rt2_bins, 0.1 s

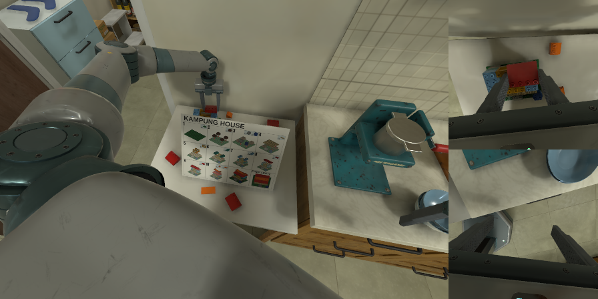R 443 -359 311, 0 0 -100, 0 -100 0, 128. L 644 483 98, 0 0 -100, 50 -87 -1, 63. Base. Head 34 58. Camera 112 39 800, 43 30 -85, 56 -83 0

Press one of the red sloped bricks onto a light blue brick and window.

0 128 128 128 128 128 128 0 128 128 127 128 128 128 150 128 128 128 128 128
